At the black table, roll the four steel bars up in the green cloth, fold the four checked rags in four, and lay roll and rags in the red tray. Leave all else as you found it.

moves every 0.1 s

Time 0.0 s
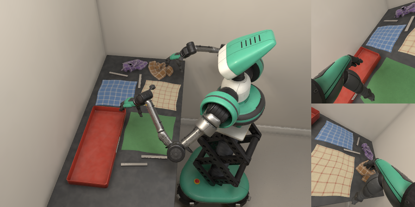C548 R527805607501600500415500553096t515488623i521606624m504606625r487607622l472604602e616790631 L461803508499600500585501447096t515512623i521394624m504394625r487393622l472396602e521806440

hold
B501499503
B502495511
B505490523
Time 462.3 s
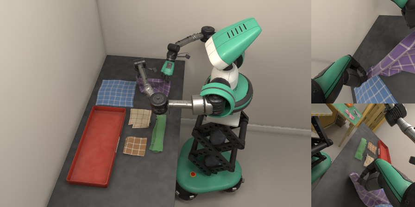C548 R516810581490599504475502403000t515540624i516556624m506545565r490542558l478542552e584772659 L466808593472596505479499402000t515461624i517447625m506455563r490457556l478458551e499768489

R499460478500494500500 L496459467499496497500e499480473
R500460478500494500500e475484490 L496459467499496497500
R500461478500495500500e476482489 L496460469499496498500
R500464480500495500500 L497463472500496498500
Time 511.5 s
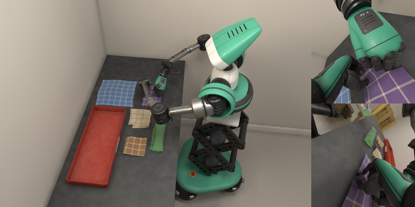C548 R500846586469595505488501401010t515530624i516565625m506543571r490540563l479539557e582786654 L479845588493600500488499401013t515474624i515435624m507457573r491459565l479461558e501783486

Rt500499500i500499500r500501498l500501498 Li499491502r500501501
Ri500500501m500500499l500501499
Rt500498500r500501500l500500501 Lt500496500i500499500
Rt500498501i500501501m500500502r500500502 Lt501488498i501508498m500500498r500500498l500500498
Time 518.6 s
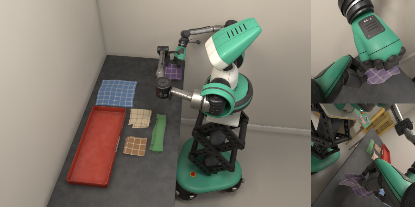C548 R536811621479598504488502401000t514538624i516555625m506544565r490543558l479541553e626763661 L515810623503600498487498401000t516460623i517445624m506455563r489457556l478459551e506765517

R500505500501500500500 L500505501502500499500
R500510501503500499500 L500510501503500499500
R500514501505500499500 L500514501504500500500
R500517499505500499500 L500518499505500500500e497509491
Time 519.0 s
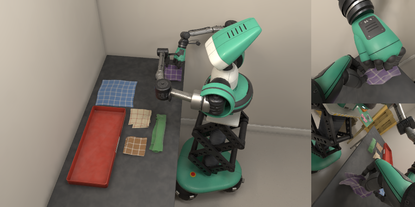C548 R536815622480598508488505401000t514538624i516555625m506544565r490543558l479541553e625763661 L515813624504600501487502401000t516460623i517445624m506455563r489457556l478459551e505768515

R500518496505500500500 L500518496506500499500
R499516491505500500500 L499516491506500499500
R499515486506500500500 L499515485505500499500
R498514481505500500500 L498514481504500499500
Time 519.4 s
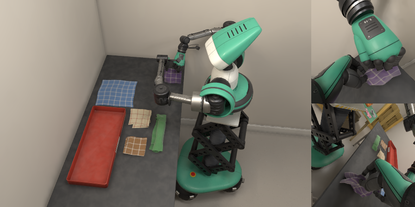C548 R535821619481597515488512402000t514538624i516555625m506544565r490543558l479541553e623765662 L515820621505600509487509401000t516460623i517445624m506455563r489457556l478459551e503772509

R498514479504500499500 L497515479504500499500
R497516478503500499500 L497517479504500499500
R498518478504500500500 L498519479503500500500
R498520479504500500500 L498521479503500500500
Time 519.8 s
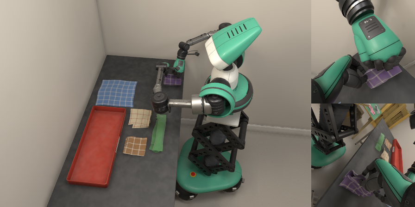C548 R534828611482596520488518402000t514538624i516555625m506544565r490543558l479541553e616769663 L514827613505599514488515402000t516460623i517445624m506455563r489457556l478459551e501777499

R498519479503500500500t502506498i501494498e482509501 L498520479503500499500e498509476
R498519479502500500500 L497520479503500499500
R497518479503500500500 L497518479503500499500
R498518479503500500500 L498518479503500500500
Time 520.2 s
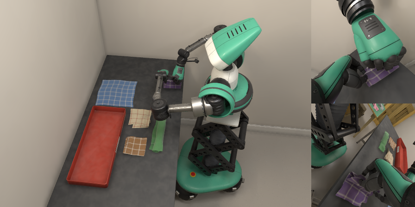C548 R533836603482595524488522403000t514538624i516555625m506544565r490543558l479541553e609773663 L513835605506598519488519403000t516460623i517445624m506455563r489457556l478459551e501781489

R498517479503500500500 L498517479503500500500
R498515480503500500500 L498516479502500500500
R498512480503500500500 L498513480502500499500
R498509482503499500500 L498510482503500499500
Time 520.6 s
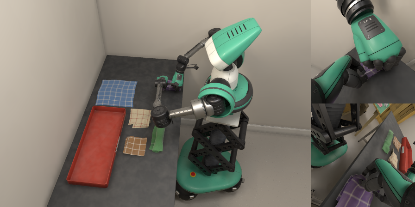C548 R532842595483594528488527404000t514538624i516555625m506544565r490543558l479541553e600779661 L512841597506597522488523403000t516460623i517445624m506455563r489457556l478459551e502785480

R499507485502499500500 L498507485
R499504489502500500500 L499505489502500500500
R499503493 L500503494
R500501497 L499501497
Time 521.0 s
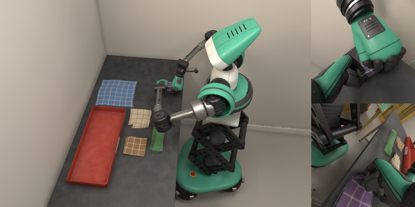C548 R532844590483593531488529405000t514538624i516555625m506544565r490543558l479541553e595782660 L511843592506597525488526404000t516460623i517445624m506455563r489457556l478459551e503786475

hold
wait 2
Rt502509497i502491497 Lt502482493i503518492
R500500499499500500500t502512496i502488496 L500500500499500500500t503475489i504524488
R500500499498500500500t502509497i501492497m500500502r500499502l501500502 L500500499498500500500t503479491i504521490
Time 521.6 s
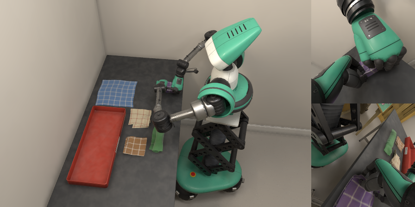C548 R532844590483594531488529405000t514538624i517555625m506544565r490543558l479541553e595782660 L511843592507597525488525404000t515460623i516445624m506455563r489457556l478459551e503786475

R500499499497500500500t501501499i499500499m500501504r500498504l501499504 L500500499498500500500t503481492i504519491
R500499499497500501500t501496500i499505500m500500504r500498507l500499503 L500499498497500501500t502487495i503514494m500500502r500501502l500501501
R499499498497500501500t501495501i499505501m500500503 L500499498496500501500t501499499i501503499m500501504r500501504l501502506
R500500498496500500500t501492501i499507501m500500502r500500504l500500502 L500499498496500500500t500508501i499494501m500502508r501503507l501502507
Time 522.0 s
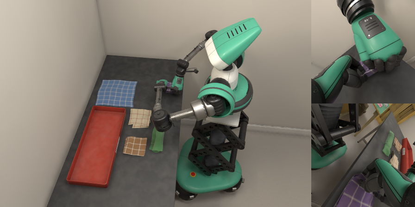C548 R532844589482595527488525404001t515535624i516558625m506545569r490540564l478540556e597781660 L511843591506598521488521403000t516460623i518445624m506456565r490458558l478460553e503785475

R500500498496500500500t500495500m500500502r500500502 L500500498496500500500i498493501m500501508r500502507l500501504
R500500498496500501500t500495500i500505500m500500502l500500502 L500500497496500501500t499512501i497489501m500500506l500500502
R500499497495500501500t500499500i500502500m500500502 L500499498495500501500t500505501i499496501m500500502r500500502l500500502
R500499497494500501500t500496500i500504500m500500502 L500499497494500501500t500506500i500495500m500500502r500499502
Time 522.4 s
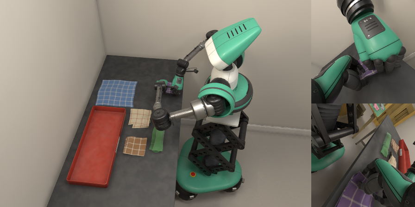C548 R532844588482596521488519403010t515529624i516564625m506545572r490540566l478540558e598781660 L511843590505599515488516402010t515471624i515435626m506457573r490460565l478461558e502784477

R500499497493500501500t500498500 L499499497494500501500t500502500i500498500e497490507
R500499496493500501500t500495500i500505500m500499501l501499501 L500499496493500501500t500504500i500496500
R499499495493500501500t500498500i499502500 L499498495492500501500t500502500
R499499493493500500500t500496500i499504500m500499501 L499498493493500500500t500504500i500496500
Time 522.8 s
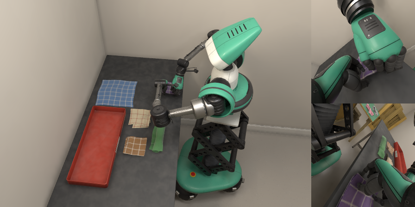C548 R531844586480597512488510401016t515525624i515568625m506544574r490540566l479539559e601781661 L511843588504600506488506401015t515475624i515432626m507457575r490459566l478461559e501780479

R498496491494500500500 L498496491494500500500t500502500i500498500
R497491490495500501500t500496500i500504500 L496492490495500500500t500504501i500497500
R495486490497500501500t500498500i500502500 L493486490496500501500
R492481493498500500500t500497500i500502500 L490480493t500503500i499497500
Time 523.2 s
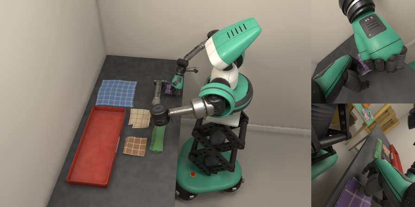C548 R530841582480598505488503401021t515522624i515572626m506544574r490540566l479539559e600781660 L509840584503600499488499401021t515479625i515428626m507457575r490459566l478461559e500777478

R490477496499501500500i500502500 L487476496499499500500t500501500
R485477502499504499500t500498500i500502500 L482476498500497499500t501502500i500498500
R481479507499507498500t500498500i500502500 L478480499500494499500t500501500
R475486513498511497500e491494500 L473487499500490499500t500501500i500499500
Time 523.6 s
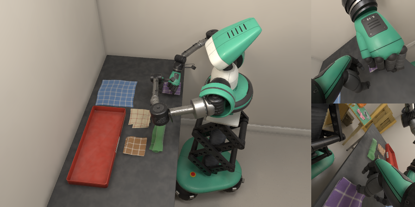C548 R526833582481598505484502401024t515520624i515574626m506544574r490540566l479539559e597780660 L504832583504600498491499400024t515480625i515426626m507457575r490459566l478461559e500774476

R471492518498515496500 L470492500500486500500t500501500i500499500
R469496522497517496500 L468496500500483499500
R468497523497518495500t500499500i500501500 L468497500500482499500t500501500i500499500e499494500
R467497524497519495500 L467498499500482499500t500501500e499494500
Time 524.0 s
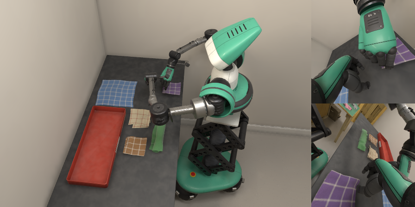C548 R513830590488599504462499408026t515519624i515575626m506544574r490540566l479539559e593779660 L490829583506600499513498401025t515481625i515425626m506457575r490459566l478461559e500772476

R467497524498520495500t500499500 L467497499501482500500t500502500i500499500e499495501
R467497524498520496500 L467498499501482499500t500501500e500498502
R467498523497519496500t500499500i500501500 L467498499500482499500t500501500i500499500e499496506
R467498523497519496500 L467498500500482499500
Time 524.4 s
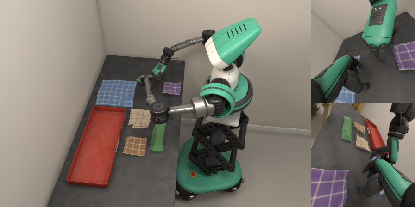C548 R500829600496600502438499421027t515518624i515576626m506544574r490540566l479539559e588779659 L477828583508600502537499407027t515483625i515424626m506457575r490459566l478461559e500770477

R467498524498519496500t500498500i500501500 L467498500500482500500t500501500i500499500
R466498524498519496500 L468498500501482500500
R466499524497519497500i500501500 L469499499501483500500t500501500i500499500
R466500524497519498500 L470501499501483499500
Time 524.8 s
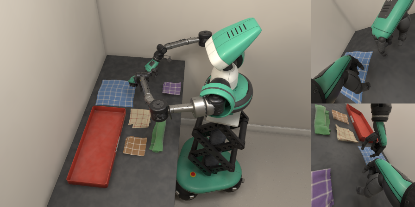C548 R487829609503600498420501440029t514516624i515577626m506544574r490540566l479539559e582780656 L464828583508600504559499419028t515483625i515423626m506457575r490459566l478461559e499770480

R465501525497520499500t501499500i500501500e482498493 L471502501501483499500t500501500i500499500
R464503524497520499500 L472502502501483499500
R463504524497520499500i500501500 L473503501501484500500t500502500i500499500
R463504524498520500500 L474503501502484500500
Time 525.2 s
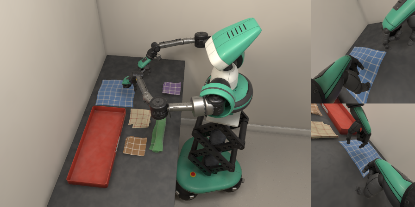C548 R473830619504600492407501464030t515516624i515578626m506544574r490540566l479539559e574780652 L453829583509599507576498435030t515484625i515422626m506457575r490459566l478461559e499771485

R463503524498520500500t500499500i500501500 L474504501502484500500i500499500e500500516
R463503524498520500500 L474504501502484499500i500499500e501499517
R463503524497519500500t500498500i500501500 L474503502502484499500i500499500
R463504524497520501500t500499500 L474505501502484499500i500499500
